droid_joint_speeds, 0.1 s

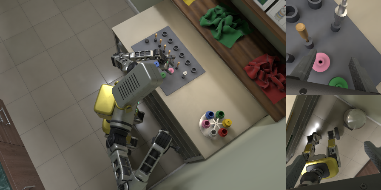R joints 141 49 -90 110 137 -112 71, 280 -189 473, 0 0 -100, 0 -100 0, 110. L joints -44 25 49 132 -121 70 -16, 268 435 94, 59 -3 -81, -4 -100 0, 61. Torso joints 464. Base. Camera 218 -345 1666, -7 32 -95, 97 24 1

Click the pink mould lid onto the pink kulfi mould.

[0.00, 0.00, 0.00, 0.01, 0.00, 0.00, 0.00, 0.00, -0.21, -0.19, 0.14, -0.20, 0.19, -0.18, -0.39, 0.44, 0.000, 0.000, 0.000, 0.00]
